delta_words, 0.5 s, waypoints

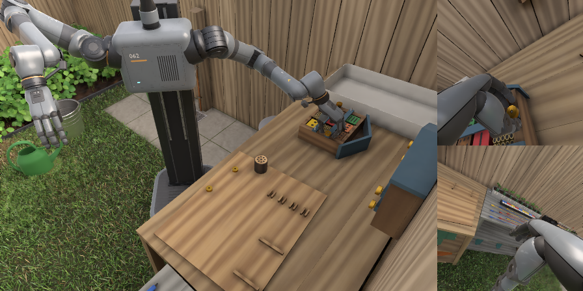R -518 592 728, 1 100 0, 37 -1 -93, 96, tips 17 -13 122, 29 106 123, 6 107 125, -18 107 121. L 403 848 960, -1 100 -1, -88 -1 48, 33, tips 17 -22 123, 26 -71 124, 6 -71 125, -13 -40 67. Base. Camera 946, -4 68 73, 100 5 0

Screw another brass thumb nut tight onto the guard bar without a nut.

R right 0t500500500 L left 2 down 1 tipaway 0 close 15t499492500i500507500m500509500r500500500 B500500500
